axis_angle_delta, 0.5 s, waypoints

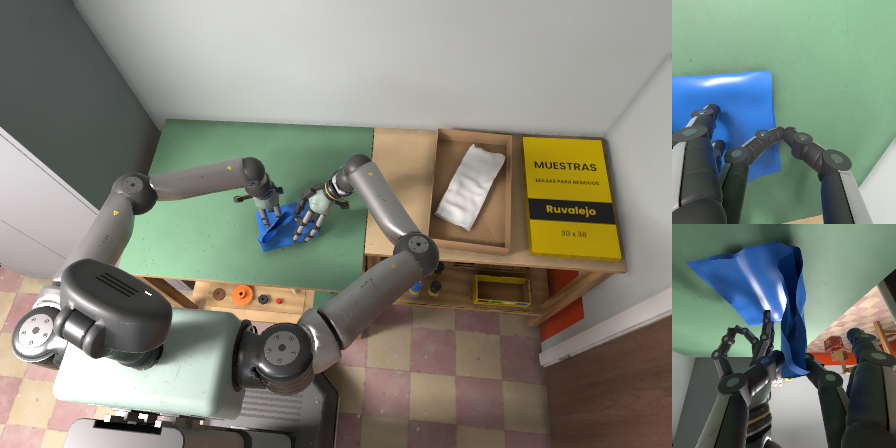R 542 -153 940, -15 69 -71, -97 -22 -1, 0, tips 0 -8 146, 23 77 145, 0 9 149, -23 87 141. L 624 -41 857, 28 6 -96, 93 22 29, 0, tips 0 7 144, 23 -78 145, 0 -5 146, -23 -78 145. Base. Camera -48 -402 2150, 42 10 -90, 10 -99 -6

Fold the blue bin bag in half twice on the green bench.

right position: 0.8 0.2 -0.6; rotation: -0.05 1.00 -0.04 1.0; thumb: 0.0 1.3 -0.5; middle: 0.0 -2.1 -1.0; ring: 0.0 0.1 -0.1
left position: 6.2 -0.4 -0.7; rotation: 0.25 -0.97 0.01 3.5; thumb: 0.0 -0.2 -0.1; index: 0.0 -1.1 -0.5; middle: 0.0 0.5 -0.2; ring: 0.0 -1.0 -0.5
base: 0.0 0.0 0.0
